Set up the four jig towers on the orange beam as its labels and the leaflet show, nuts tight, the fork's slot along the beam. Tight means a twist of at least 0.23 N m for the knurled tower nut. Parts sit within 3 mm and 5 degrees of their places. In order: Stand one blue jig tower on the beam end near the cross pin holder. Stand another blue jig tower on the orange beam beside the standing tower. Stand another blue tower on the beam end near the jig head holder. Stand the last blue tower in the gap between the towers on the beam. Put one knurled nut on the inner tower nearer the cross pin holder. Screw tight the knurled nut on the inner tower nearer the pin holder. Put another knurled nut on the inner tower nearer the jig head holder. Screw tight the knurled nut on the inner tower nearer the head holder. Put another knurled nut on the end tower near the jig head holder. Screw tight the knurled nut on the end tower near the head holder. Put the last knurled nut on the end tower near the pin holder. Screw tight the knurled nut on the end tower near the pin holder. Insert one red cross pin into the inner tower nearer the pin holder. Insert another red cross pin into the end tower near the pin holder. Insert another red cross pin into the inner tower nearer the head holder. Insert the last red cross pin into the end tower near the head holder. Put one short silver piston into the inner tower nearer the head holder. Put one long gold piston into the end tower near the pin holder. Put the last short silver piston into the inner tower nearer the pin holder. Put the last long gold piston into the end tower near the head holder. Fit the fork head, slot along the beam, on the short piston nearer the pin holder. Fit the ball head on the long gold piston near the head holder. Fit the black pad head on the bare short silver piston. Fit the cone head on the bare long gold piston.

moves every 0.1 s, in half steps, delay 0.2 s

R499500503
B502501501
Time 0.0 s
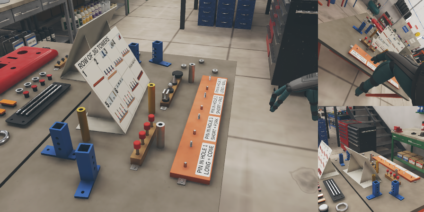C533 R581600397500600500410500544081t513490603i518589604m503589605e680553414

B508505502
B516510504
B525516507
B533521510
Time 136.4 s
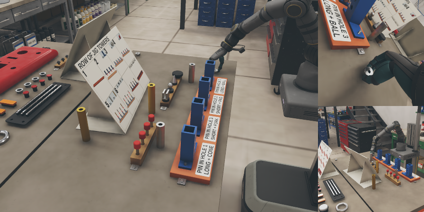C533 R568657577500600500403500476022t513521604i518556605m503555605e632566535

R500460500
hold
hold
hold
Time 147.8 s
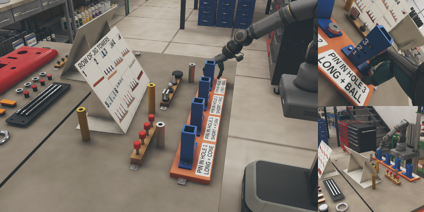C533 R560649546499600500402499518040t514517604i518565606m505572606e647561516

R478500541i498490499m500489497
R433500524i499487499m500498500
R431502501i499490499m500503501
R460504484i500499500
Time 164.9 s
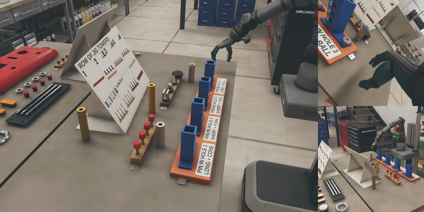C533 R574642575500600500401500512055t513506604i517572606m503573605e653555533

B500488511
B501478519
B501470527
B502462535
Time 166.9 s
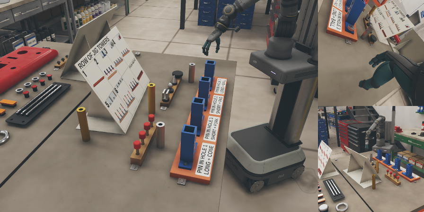C533 R565642600500600500415500447055t513506604i517572606m503573605e653555616

B501468530
B500477521
B500486513
B500493506
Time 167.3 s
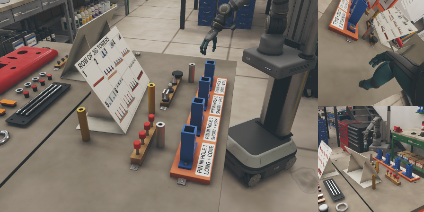C533 R562642603500600500420500440055t513506604i517572606m503573605e648555627

B501494505
B502489509
B504480517
B506471524
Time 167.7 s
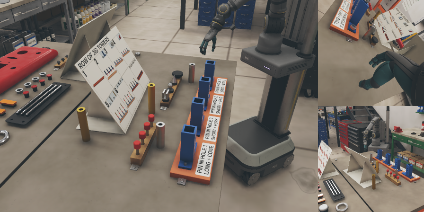C533 R562642602500600500421500438055t513506604i517572606m503573605e647555629

B507464531
B509457537
B510450543
B512444549
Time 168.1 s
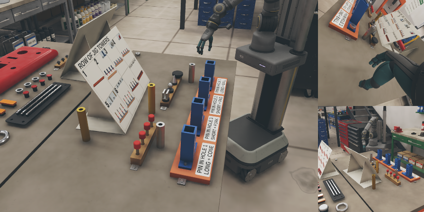C533 R557642605500600500427500432055t513506604i517572606m503573605e639555638

B513439553
B514435556
B515432559
B516429562
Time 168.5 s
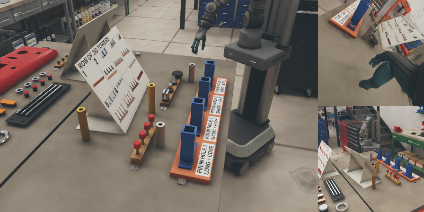C533 R548642607500600500438500422055t513506604i517572606m503573605e624555652

B517428563
B517427563
B516428562
B515430561
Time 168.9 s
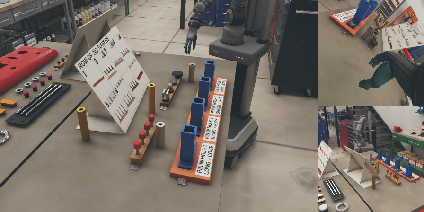C533 R536642607500600500453500412055t513506604i517572606m503573605e604555666

B515433559
B515436556
B513440552
B512445548
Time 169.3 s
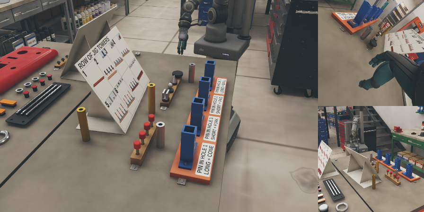C533 R526642606500600500469500405055t513506604i517572606m503573605e583555675

B510451542
B509457536
B507465530
B505473524
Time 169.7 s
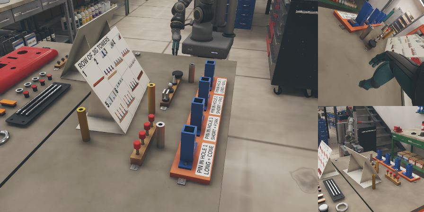C533 R518642604500600500481500402055t513506604i517572606m503573605e566555680

B503481517
B502489509
hold
hold
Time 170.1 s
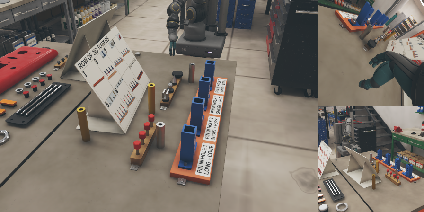C533 R515642603500600500486500401055t513506604i517572606m503573605e559555681

hold
hold
hold
R460506523500498500500
R422510549500494500500
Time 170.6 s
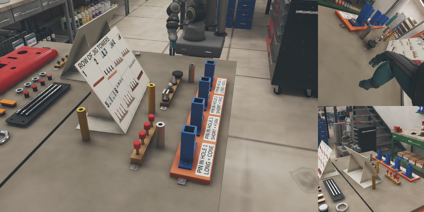C533 R515642603500600500486500401055t513506604i517572606m503573605e559555681

R387516569500492500500
R380516576500492500500
R378518577500492500500e464522442
R378518577500492500500e455530436
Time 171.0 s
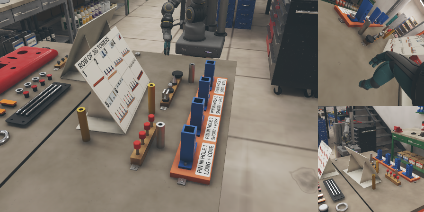C533 R503644610500600500489500401055t513506604i517572606m503573605e554556678

R378518577500492500500e442536434
R380518576500492500500e429542442
R387518572500492500500e421544454
R398520563e422544462
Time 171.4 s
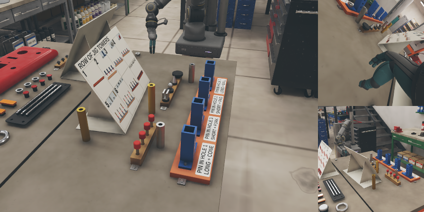C533 R484646623500600500494500400055t513506604i517572606m503573605e545561667

R424524548500496500500
R449528532
R475522517500498500500
hold
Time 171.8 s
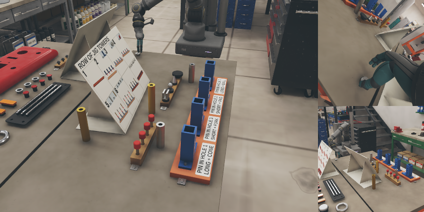C533 R468650633501600500498500400055t513506604i517572606m503573605e534568662

hold
hold
hold
hold
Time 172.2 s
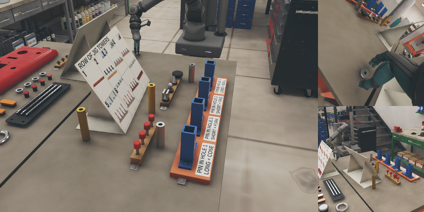C533 R466652635500600500498500400055t513506604i517572606m503573605e532569662

hold
R502500499
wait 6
R499514498t500507500i500496500m500494500
R496528498t500513500i500490500m500489500
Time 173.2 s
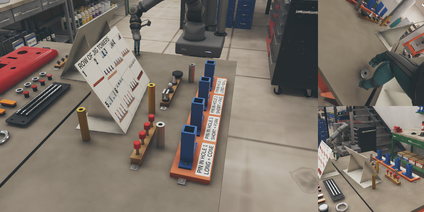C533 R466652635500600500498500400055t513506604i517572606m503573605e532569662

R496534498t500513500i500489500m500488500
R496526498t500511500i500489500m500488500
R499516498t500510500i500487500m500488500
Rt500509500i500493500m500492500
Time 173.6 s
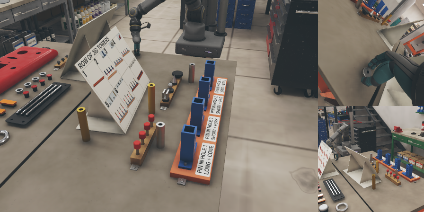C533 R466657634501600500498500400031t513518604i517562606m503561605e531571660

Rt500501500i500498499m500497500
Rt500504498i500495498m500499499
Rt501511496i500491497m500497498
R500500500t501516495i500488497m501495498
R500492500
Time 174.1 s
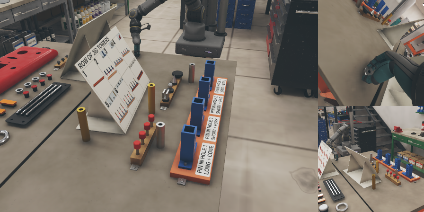C533 R466657634500600500498500400024t513520604i518557605m503556605e530571660

R500480500
R500464500t502515496i499489497
R503450498
R526446485500496500500
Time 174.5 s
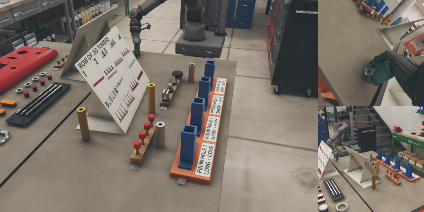C533 R466656634500600500498500400022t513521604i518556605m504556605e531570661

R554448470500492500500e553466522
R585448455500488500500e569458531
R604446443500486500500e578454545
R614442437500484500500e573452561
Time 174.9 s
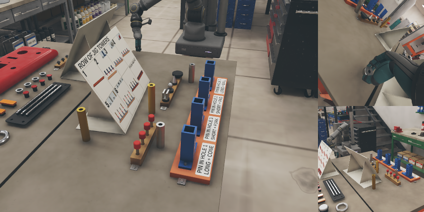C533 R471647632500600500500500400022t513521604i518556605m504555605e539565665

R617442438500484500500e563456572
R618442437499484498500
R618442437499484498500
R618442437499484498500
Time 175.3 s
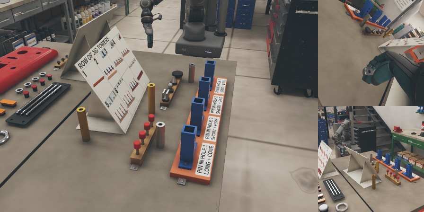C533 R489638621499600500509500400022t513521604i518556605m504555605e550557676

R617440438502482499500
R616440436500482500500
R616440436500484500500
R616440436499484498500
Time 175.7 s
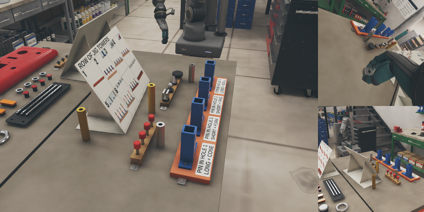C533 R508629611500600500518500402022t513521604i518556605m504555605e551553690

R617440438499484498500
R618440437499484498500
R613444440499484498500
R581460457
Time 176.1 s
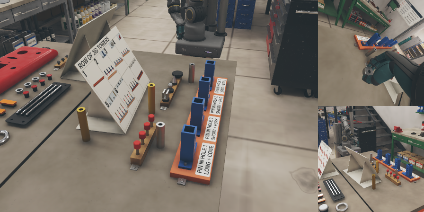C533 R527619600500600500527500404022t513521604i518556605m504555605e550553693

R545478478
hold
hold
hold
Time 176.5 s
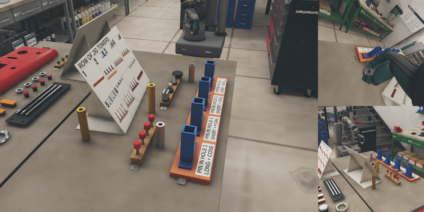C533 R540613594500600500533500406022t513521604i518556605m504555605e552553691

hold
hold
R497500499
R496500500
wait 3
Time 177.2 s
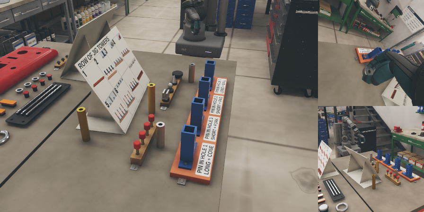C533 R540613594500600500533500406022t513521604i518556605m504555605e552553691

hold
Rt503515496m500495498 B500502499
B499507494
B498515487
B496524480
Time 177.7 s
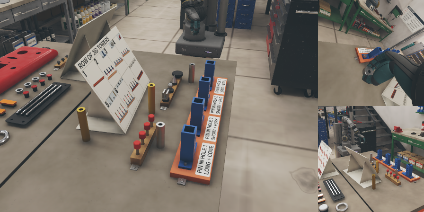C533 R540613594500600500533500405022t514521604i518556605m504555605e553553691

B495532473
B495540467
B494547461
B493553455
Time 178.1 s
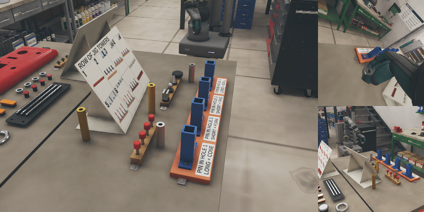C533 R543613594500600500527500404022t515521604i518556605m504555605e564553689

B493558450
Rt500513497i499491498m500496499 B493563447
Rt499511498i499492498m500497499 B492568444
B492571441
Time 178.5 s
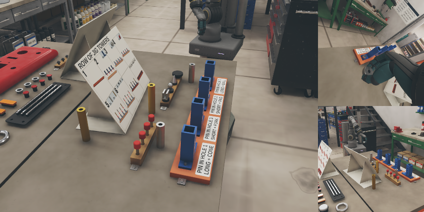C533 R550613593500600500513499401022t515521604i518556605m504555605e584553684

B492573439
Rt500512497 B492574438
Rt501514496i500490497m500496498 B492574438
Rt501515496 B492573438
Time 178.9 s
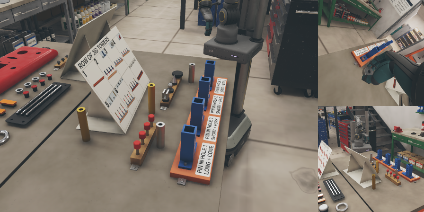C533 R558613590500600500496500400022t514521605i518556606m503555605e608553674

Rt501516496i499489497m500495498 B493571440
B493568443
B493564446
B493559450
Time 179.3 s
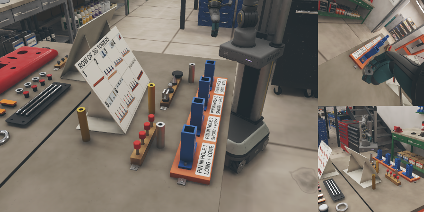C533 R566613585500600500479500402022t514521604i518556606m503555605e629553660

B493554455
R496500500 B494547460
B495540466
B496533472
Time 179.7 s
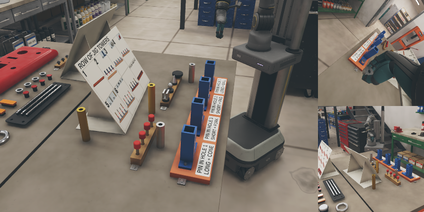C533 R572613580500600500465500406022t514521604i517556606m503555605e644553646

B496526479
B497517486
B499508493
B500504497
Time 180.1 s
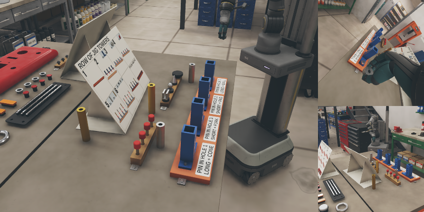C533 R574613577500600500458500409022t514521604i517556606m503555605e651553639

Rt500515496 B501506497
B502511494
B503517491
B504523488
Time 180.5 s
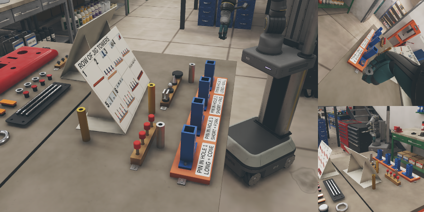C533 R574613577500600499457499410022t513521604i517556606m503555605e652553636

B505528485
B506533482
B507539479
B509544477
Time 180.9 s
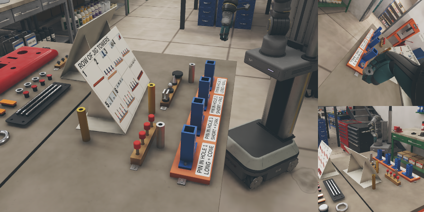C533 R575613571500600499454500411022t513521604i517556606m503555605e655553626

B510548474
B510552472
B511557470
B512560468
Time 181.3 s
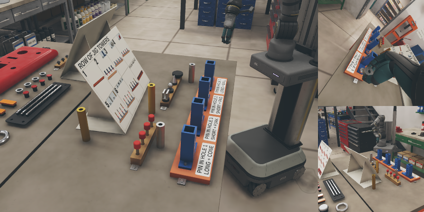C533 R575613560500600499448500415022t513521604i517556606m503555605e659553609

B513564466
B513567464
Rt499515496 B514569463
B515571462
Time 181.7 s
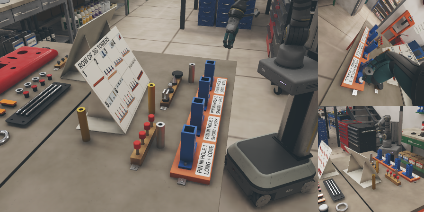C533 R575613544500600499440499420022t513521604i517556606m503555605e663553584

B515573461
B515575459
B516575459
B516576459
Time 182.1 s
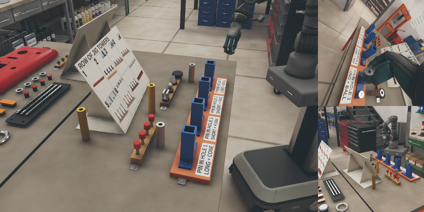C533 R572613526500600500431500427022t512521604i517556606m503555605e664553556

B516576459
B515576459
Rt502516496 B515575460
B515574461
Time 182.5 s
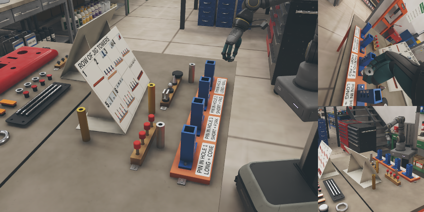C533 R567613508500600500423500436022t511521604i517556606m503555605e662553527

B515572461
B515570462
B514568464
B513566465
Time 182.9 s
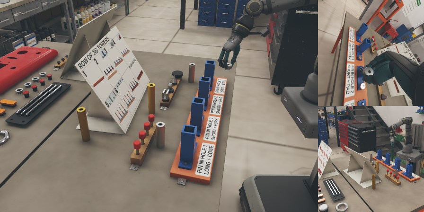C533 R560613491500600500416500445022t512521604i517556606m503555605e657553499

B512562467
B512558469
B511554471
B510551472
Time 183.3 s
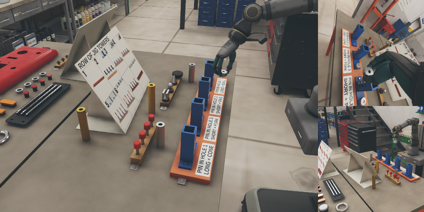C533 R553613477500600500411500454022t512521604i517556606m503555605e650553476

B509546475
B508541478
B507536481
B505532483
